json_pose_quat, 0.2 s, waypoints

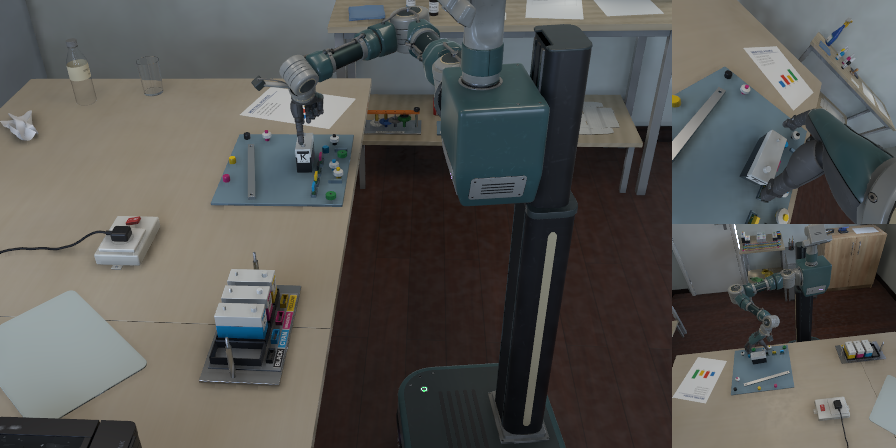R 404 -453 863, 0 0 -100, -9 -100 0, 96, tips 15 -13 123, 23 102 125, 6 106 125, -10 40 66, -21 39 60. Base. Camera 335 1285 1768, 0 -82 -57, -100 3 -5
{"arm": {"position": [0.404, -0.453, 0.863], "rotation": [0.002, -0.999, 0.045, 0.001], "gripper": 0.096, "thumb": [0.015, -0.013, 0.123], "index": [0.023, 0.102, 0.125], "middle": [0.006, 0.106, 0.125], "ring": [-0.010, 0.040, 0.066], "little": [-0.021, 0.039, 0.060]}, "base": [0.000, 0.000, 0.000]}

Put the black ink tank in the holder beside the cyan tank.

{"arm": {"position": [0.404, -0.454, 0.852], "rotation": [0.001, -0.999, 0.045, 0.000], "index": [0.023, 0.106, 0.124], "little": [-0.021, 0.039, 0.059]}}
